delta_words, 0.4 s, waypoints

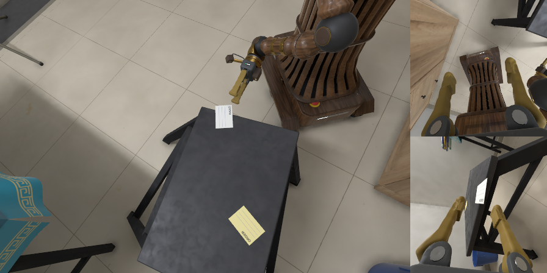R 12 681 430, -49 17 -85, 9 99 14, 54. L 457 413 333, 0 100 0, -98 0 -19, 100. Camera 698, -13 92 38, 99 14 0

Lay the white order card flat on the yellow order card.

R left 23 up 1 near 34 cw 2 L right 0 tipaway 0
